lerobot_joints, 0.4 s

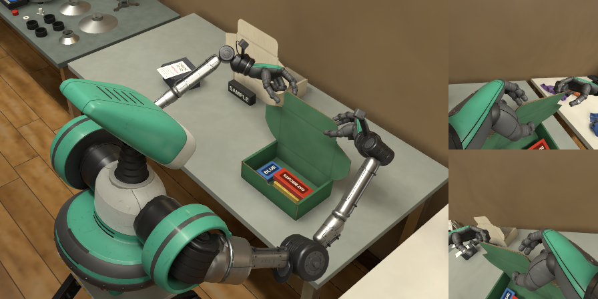R joints 68 24 -21 69 83 -70 23, 671 -98 1061, -15 84 -52, 98 21 5, 42, tips 15 18 124, 24 75 125, 6 76 125, -10 40 66, -22 39 59. L joints 71 28 -29 69 90 -66 24, 668 92 1065, -15 -85 -51, -97 21 -6, 43, tips 15 -18 124, 24 -76 125, 6 -75 125, -10 -40 66, -22 -39 60. Torso joints 206. Base. Camera -352 -783 2066, 49 55 -68, 75 -66 1
{"right_j1.pos": 68.4, "right_j2.pos": 23.6, "right_j3.pos": -20.9, "right_j4.pos": 68.5, "right_j5.pos": 83.1, "right_j6.pos": -70.5, "right_j7.pos": 23.4, "right_grip.pos": 44, "right_thumb_x.pos": 15.1, "right_thumb_y.pos": 18.0, "right_thumb_z.pos": 124.3, "right_index_x.pos": 23.8, "right_index_y.pos": 75.0, "right_index_z.pos": 125.0, "right_middle_x.pos": 6.1, "right_middle_y.pos": 75.6, "right_middle_z.pos": 125.1, "right_ring_x.pos": -9.6, "right_ring_y.pos": 39.7, "right_ring_z.pos": 66.3, "right_little_x.pos": -21.5, "right_little_y.pos": 38.9, "right_little_z.pos": 59.4, "left_j1.pos": 70.6, "left_j2.pos": 27.9, "left_j3.pos": -28.7, "left_j4.pos": 69.4, "left_j5.pos": 90.3, "left_j6.pos": -65.6, "left_j7.pos": 24.1, "left_grip.pos": 44, "left_thumb_x.pos": 15.0, "left_thumb_y.pos": -18.2, "left_thumb_z.pos": 124.5, "left_index_x.pos": 23.7, "left_index_y.pos": -76.1, "left_index_z.pos": 125.3, "left_middle_x.pos": 6.1, "left_middle_y.pos": -75.5, "left_middle_z.pos": 125.2, "left_ring_x.pos": -10.1, "left_ring_y.pos": -40.2, "left_ring_z.pos": 66.3, "left_little_x.pos": -21.6, "left_little_y.pos": -39.2, "left_little_z.pos": 59.6, "t1.pos": 205.6, "forward.pos": 0.0, "left.pos": 0.0, "turn_left.pos": 0.0}

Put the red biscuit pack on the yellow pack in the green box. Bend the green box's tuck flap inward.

{"right_j1.pos": 67.3, "right_j2.pos": 23.0, "right_j3.pos": -21.3, "right_j4.pos": 69.7, "right_j5.pos": 82.4, "right_j6.pos": -69.3, "right_j7.pos": 23.9, "right_grip.pos": 43, "right_thumb_x.pos": 15.0, "right_thumb_y.pos": 20.7, "right_thumb_z.pos": 124.4, "right_index_x.pos": 23.7, "right_index_y.pos": 73.2, "right_index_z.pos": 125.0, "right_middle_x.pos": 6.0, "right_middle_y.pos": 73.4, "right_middle_z.pos": 125.0, "right_ring_x.pos": -9.7, "right_ring_y.pos": 39.7, "right_ring_z.pos": 66.3, "right_little_x.pos": -21.0, "right_little_y.pos": 39.0, "right_little_z.pos": 59.3, "left_j1.pos": 69.6, "left_j2.pos": 27.4, "left_j3.pos": -29.1, "left_j4.pos": 70.5, "left_j5.pos": 89.5, "left_j6.pos": -64.5, "left_j7.pos": 24.7, "left_grip.pos": 43, "left_thumb_x.pos": 15.1, "left_thumb_y.pos": -20.5, "left_thumb_z.pos": 124.4, "left_index_x.pos": 23.7, "left_index_y.pos": -73.5, "left_index_z.pos": 125.3, "left_middle_x.pos": 6.1, "left_middle_y.pos": -72.9, "left_middle_z.pos": 125.2, "left_ring_x.pos": -9.7, "left_ring_y.pos": -40.1, "left_ring_z.pos": 66.3, "left_little_x.pos": -21.4, "left_little_y.pos": -39.3, "left_little_z.pos": 59.6, "t1.pos": 205.6, "forward.pos": 0.0, "left.pos": 0.2, "turn_left.pos": 0.0}
